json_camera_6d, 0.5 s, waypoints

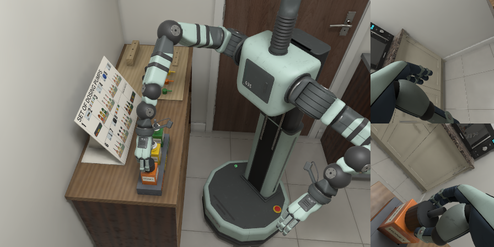R -140 147 1120, 0 69 73, -15 72 -68, 38, tips 11 14 104, 20 65 105, 5 64 105, -8 34 50. L 328 293 926, 0 69 72, 86 -37 36, 81, tips 13 10 103, 18 -89 104, 3 -89 105, -11 -90 102. Base. Camera 1067, 0 -69 -73
{"right": {"position": [-0.140, 0.147, 1.120], "rotation": [0.989, 0.111, -0.098, -0.148, 0.719, -0.680], "gripper": 0.038, "thumb": [0.011, 0.014, 0.104], "index": [0.020, 0.065, 0.105], "middle": [0.005, 0.064, 0.105], "ring": [-0.008, 0.034, 0.050]}, "left": {"position": [0.328, 0.293, 0.926], "rotation": [-0.516, -0.619, 0.592, 0.856, -0.371, 0.360], "gripper": 0.081, "thumb": [0.013, 0.010, 0.103], "index": [0.018, -0.089, 0.104], "middle": [0.003, -0.089, 0.105], "ring": [-0.011, -0.090, 0.102]}, "base": [0.000, 0.000, 0.000]}

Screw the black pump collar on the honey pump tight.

{"right": {"position": [-0.139, 0.147, 1.119], "rotation": [0.702, 0.521, -0.486, -0.712, 0.506, -0.486], "gripper": 0.017, "thumb": [0.018, 0.030, 0.101], "index": [0.019, 0.054, 0.104], "middle": [0.005, 0.056, 0.103], "ring": [-0.008, 0.035, 0.048]}, "left": {"position": [0.328, 0.293, 0.926], "rotation": [-0.516, -0.619, 0.591, 0.856, -0.370, 0.360], "gripper": 0.081, "thumb": [0.013, 0.010, 0.103], "index": [0.018, -0.089, 0.104], "middle": [0.003, -0.089, 0.105], "ring": [-0.011, -0.090, 0.102]}, "base": [0.000, 0.000, 0.000]}
